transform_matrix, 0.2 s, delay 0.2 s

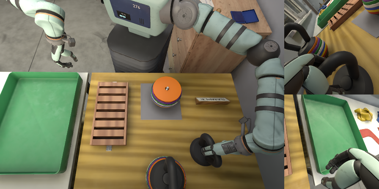R 418 -134 184, -33 23 -91, 75 -53 -41, 17, tips 13 24 104, 20 54 105, 5 54 105. L 492 532 72, 0 0 -100, -64 77 0, 42, tips 12 -12 104, 20 -67 105, 6 -67 105. Base. Camera 663 286 715, -39 -16 -91, -41 91 2
right matrix: 0.576 0.746 -0.334 0.418 0.818 -0.527 0.232 -0.134 -0.003 -0.407 -0.913 0.184; gripper: 0.017; thumb: 0.013 0.024 0.104; index: 0.020 0.054 0.105; middle: 0.005 0.054 0.105
left matrix: -0.770 -0.638 -0.002 0.492 -0.638 0.770 0.001 0.532 0.001 0.002 -1.000 0.072; gripper: 0.042; thumb: 0.012 -0.012 0.104; index: 0.020 -0.067 0.105; middle: 0.006 -0.067 0.105
base: 0.000 0.000 0.000

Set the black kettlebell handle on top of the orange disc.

right matrix: 0.576 0.746 -0.335 0.417 0.818 -0.527 0.233 -0.135 -0.003 -0.408 -0.913 0.184
left matrix: -0.770 -0.638 -0.003 0.492 -0.638 0.770 0.002 0.532 0.000 0.003 -1.000 0.071; gripper: 0.033; thumb: 0.012 -0.018 0.104; index: 0.020 -0.062 0.105; middle: 0.006 -0.062 0.105
